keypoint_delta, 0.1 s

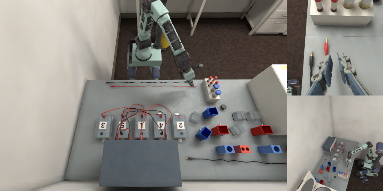R 337 799 483, 45 89 -4, 23 -16 -96, 16. Base. Camera 889, 0 90 44, 100 0 0

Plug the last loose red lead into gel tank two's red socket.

R488527508533481516527483498 B500500500
